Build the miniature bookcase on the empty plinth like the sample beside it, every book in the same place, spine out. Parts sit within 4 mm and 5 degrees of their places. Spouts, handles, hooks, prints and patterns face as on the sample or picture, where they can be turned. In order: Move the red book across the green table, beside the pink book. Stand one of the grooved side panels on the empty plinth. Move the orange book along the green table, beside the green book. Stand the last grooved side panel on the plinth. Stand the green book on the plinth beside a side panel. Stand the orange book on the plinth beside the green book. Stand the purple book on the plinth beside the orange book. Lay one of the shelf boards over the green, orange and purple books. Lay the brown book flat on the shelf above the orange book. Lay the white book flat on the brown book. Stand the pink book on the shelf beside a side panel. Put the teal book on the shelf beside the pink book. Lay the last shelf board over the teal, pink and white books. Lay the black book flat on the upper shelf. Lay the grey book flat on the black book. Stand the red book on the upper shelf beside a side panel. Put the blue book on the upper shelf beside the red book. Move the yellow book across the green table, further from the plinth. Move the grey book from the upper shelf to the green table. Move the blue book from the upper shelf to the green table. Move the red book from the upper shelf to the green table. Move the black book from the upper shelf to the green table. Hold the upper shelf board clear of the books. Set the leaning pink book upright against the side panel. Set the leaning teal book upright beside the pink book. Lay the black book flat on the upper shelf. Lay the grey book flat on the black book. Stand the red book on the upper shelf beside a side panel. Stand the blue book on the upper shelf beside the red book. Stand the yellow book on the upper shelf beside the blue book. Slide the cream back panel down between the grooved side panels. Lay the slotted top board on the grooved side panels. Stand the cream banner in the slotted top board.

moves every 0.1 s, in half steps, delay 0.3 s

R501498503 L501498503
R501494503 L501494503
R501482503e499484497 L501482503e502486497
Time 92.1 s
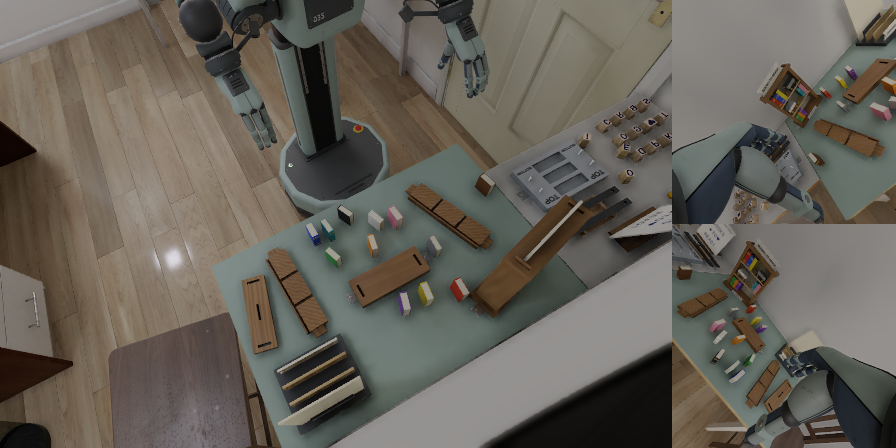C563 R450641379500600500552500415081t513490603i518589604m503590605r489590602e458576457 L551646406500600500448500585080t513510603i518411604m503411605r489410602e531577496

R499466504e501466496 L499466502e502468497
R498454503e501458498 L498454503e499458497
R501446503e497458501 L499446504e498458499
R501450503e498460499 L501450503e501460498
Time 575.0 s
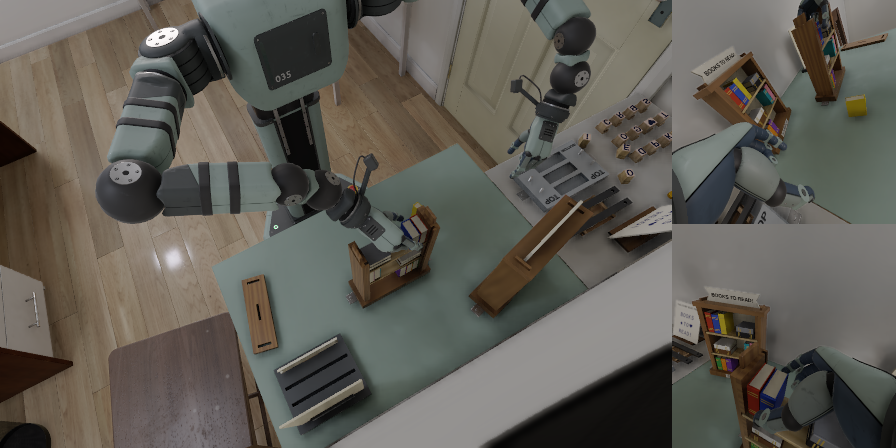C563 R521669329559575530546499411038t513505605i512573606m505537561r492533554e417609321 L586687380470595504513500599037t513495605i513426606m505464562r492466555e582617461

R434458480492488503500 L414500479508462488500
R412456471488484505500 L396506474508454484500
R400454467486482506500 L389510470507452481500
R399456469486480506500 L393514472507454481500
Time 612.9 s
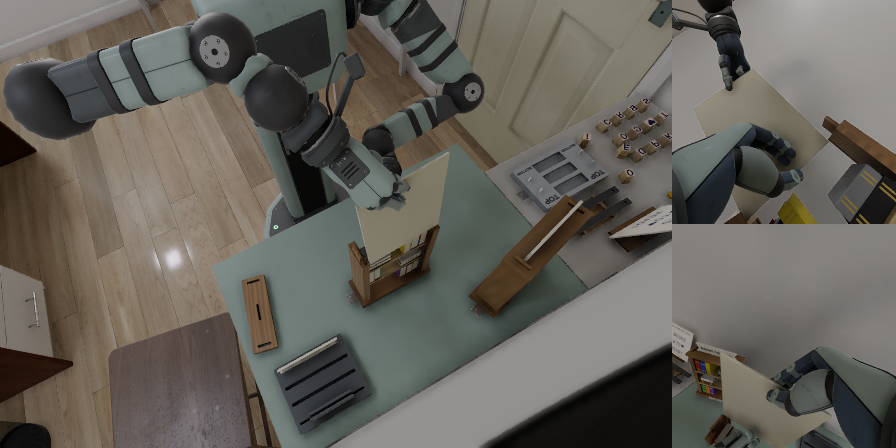C563 R512611318548584526546501411000t513531604i520543606m505543605r492536547e410575333 L512660324513550415495586550014t513474604i520447605m505448606r492466555e558663413

hold
R497498501
hold
hold
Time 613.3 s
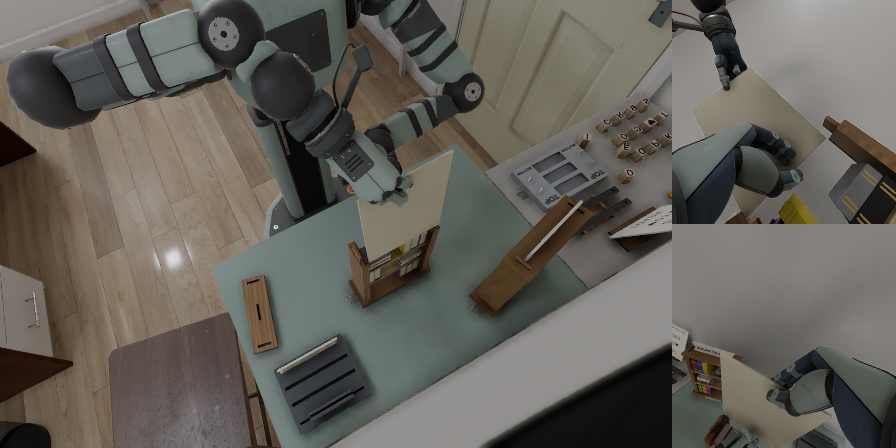C563 R513610319547585524544501410000t513531604i520543606m505543605r492536547e412573334 L512660324513550415495586550014t513474604i520447605m505448606r492466555e558663413

hold
hold
R499498502499500502500
hold
hold
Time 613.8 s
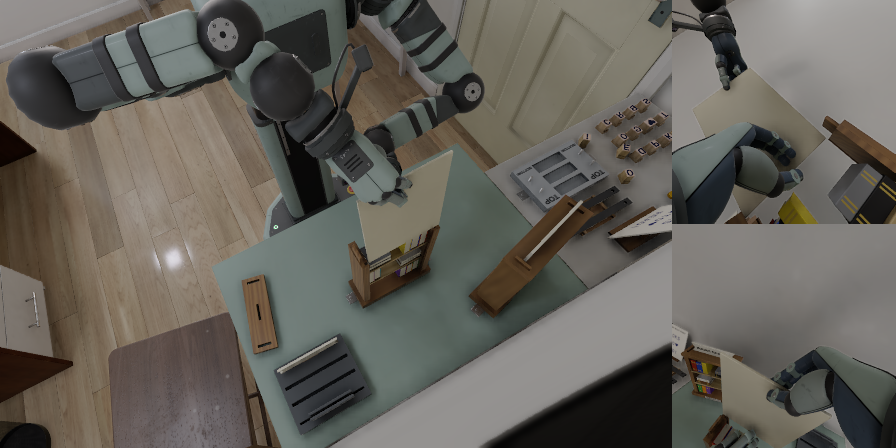C563 R513610319547585524544501410000t513531604i520543606m505543605r492536547e412573334 L512660324513550415495586550014t513474604i520447605m505448606r492466555e558663413

R498500504
hold
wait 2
R499498502499500502500
hold
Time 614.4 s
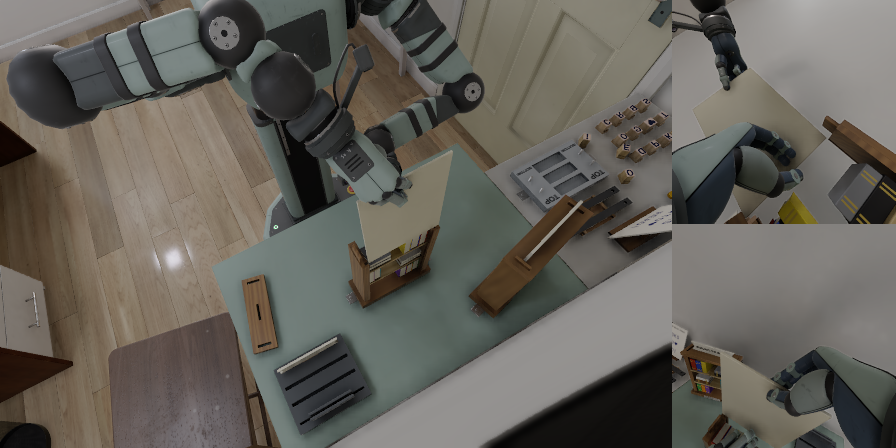C563 R513610319546586523544501410000t513531604i520543606m505543605r492536547e412573335 L512660324513550415495586550014t513474604i520447605m505448606r492466555e558663413

R500498504
hold
hold
hold
hold
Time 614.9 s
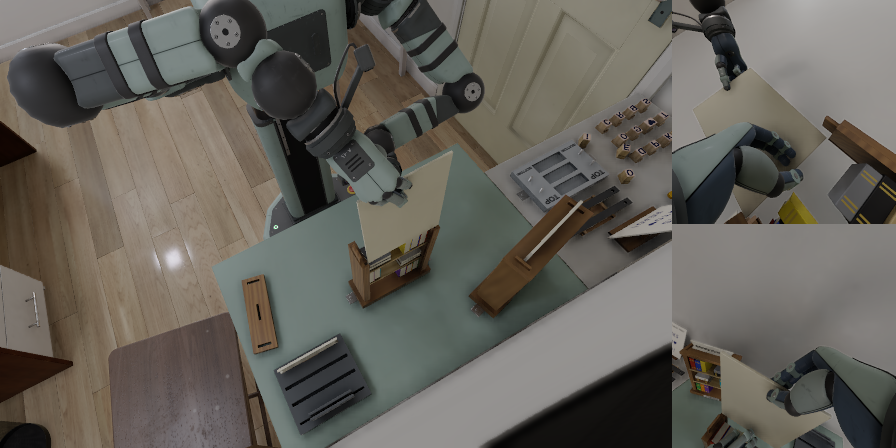C563 R513610319545586523544501410000t513531604i520543606m505543605r492536547e413572335 L512660324513550415495586550014t513474604i520447605m505448606r492466555e558663413

R499498502499500502500
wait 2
R498502504
R498504504
R499504502
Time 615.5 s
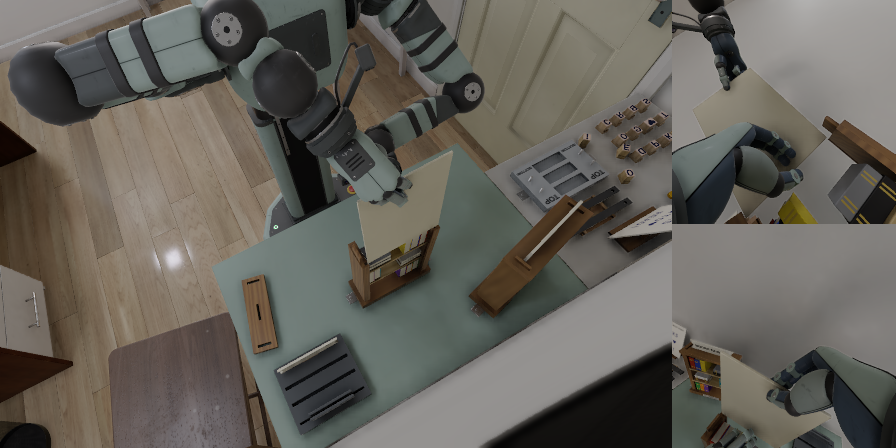C563 R513610319545587523544501410000t513531604i520543606m505543605r492536547e413572335 L512660324513550415495586550014t513474604i520447605m505448606r492466555e558663413

R499504502
R499504502
hold
hold
